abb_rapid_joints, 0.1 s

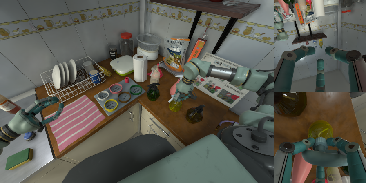R joints 57 78 -69 112 -130 98 134, 377 -442 132, -1 0 -100, 65 76 0, 28, tips 0 -22 147, 19 12 147, -19 11 146. L joints 13 62 -23 116 -46 31 24, 475 195 298, 50 -87 0, 80 46 -38, 26, tips 0 21 146, 18 -11 147, -18 -10 146. Torso joints 500. Base. Head -22 49. Camera 97 -31 673, 61 -25 -75, -38 -92 0
T_ROB_R: MoveAbsJ [56.7,78.3,-69.4,112.2,-130.2,97.8,134.4], vmax, fine, tool0;
T_ROB_R: g_MoveTo 28.1;
T_ROB_R: Set_thumb [0.0,-21.8,146.8];
T_ROB_R: Set_index [19.4,12.2,146.8];
T_ROB_R: Set_middle [-18.6,10.9,146.4];
T_ROB_L: MoveAbsJ [12.5,61.6,-22.9,115.9,-45.5,31.1,24.4], vmax, fine, tool0;
T_ROB_L: g_MoveTo 25.9;
T_ROB_L: Set_thumb [0.0,21.2,146.2];
T_ROB_L: Set_index [17.8,-10.6,146.5];
T_ROB_L: Set_middle [-18.5,-10.1,146.4];
Set_torso [500.2];
Set_base [0.0,0.0,0.0];
Set_head [-22.4,48.7];

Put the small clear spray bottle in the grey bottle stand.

T_ROB_R: MoveAbsJ [62.0,77.3,-67.7,114.7,-131.2,106.6,133.2], vmax, fine, tool0;
T_ROB_R: g_MoveTo 13.6;
T_ROB_R: Set_thumb [0.0,-6.8,140.3];
T_ROB_R: Set_index [1.4,-1.3,136.8];
T_ROB_R: Set_middle [-1.6,1.4,137.4];
T_ROB_L: MoveAbsJ [12.4,61.6,-22.8,115.9,-45.5,31.2,24.3], vmax, fine, tool0;
T_ROB_L: g_MoveTo 26.1;
T_ROB_L: Set_thumb [0.0,21.3,146.2];
T_ROB_L: Set_index [17.5,-11.2,146.7];
T_ROB_L: Set_middle [-19.4,-9.6,146.3];
Set_base [-0.1,0.0,0.0];
